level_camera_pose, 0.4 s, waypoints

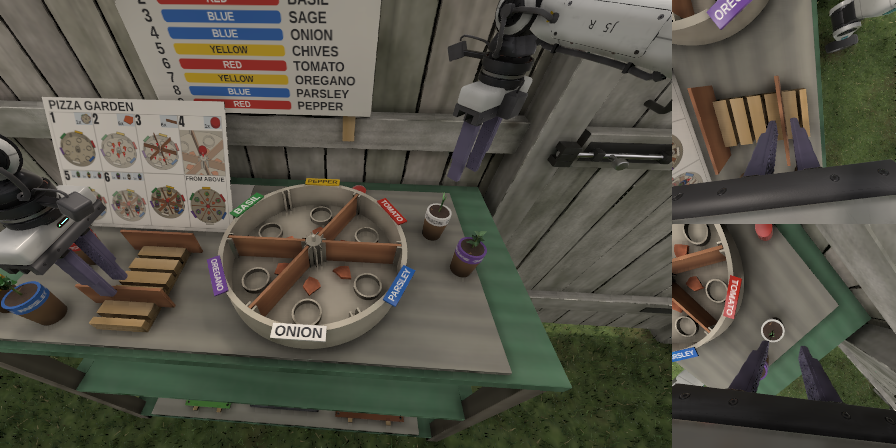R 261 323 468, 0 100 0, 82 0 57, 49. L -396 419 262, 0 100 0, -5 0 -100, 22. Base. Head -5 46. Camera 523, 0 72 69, 100 0 0
R565581367500600500582500557049 L401605316500600500495500400022 B500500500 E500500

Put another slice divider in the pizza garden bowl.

L400615316500600500494500400022
